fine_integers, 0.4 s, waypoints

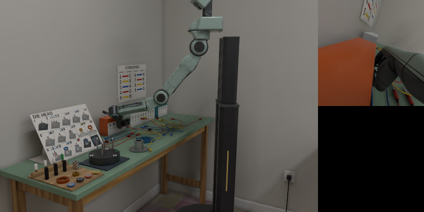R 633 -190 43, 12 -44 -89, -47 -81 34, 0, tips 19 43 128, 24 67 131, 8 54 76, -13 52 68. Base. Camera 193 1939 586, 7 -98 -18, -100 -7 0
63302,-19028,4315,26320,-6201,3196,0,1871,4300,12806,2446,6746,13108,843,5370,7615,-1338,5160,6768,0,0,0

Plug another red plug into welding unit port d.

62906,-18898,4402,26344,-6188,3223,0,2583,6714,11363,2993,4323,11296,840,5372,7605,-1338,5163,6890,0,0,-7
